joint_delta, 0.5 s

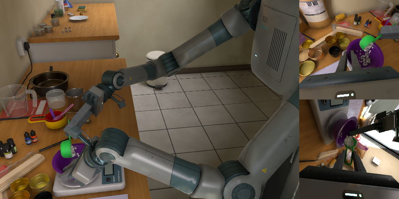R joints 47 20 -50 82 -124 33 -124, 808 30 904, 61 70 -36, -9 52 85, 30. L joints 37 13 -16 82 -144 71 -3, 814 155 837, 59 -40 -70, -39 -90 19, 15. Torso joints 709. Camera 643 779 1450, -12 -85 -51, -99 14 0

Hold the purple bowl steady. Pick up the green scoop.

R494533430517495352311470 L500500499500498499500497
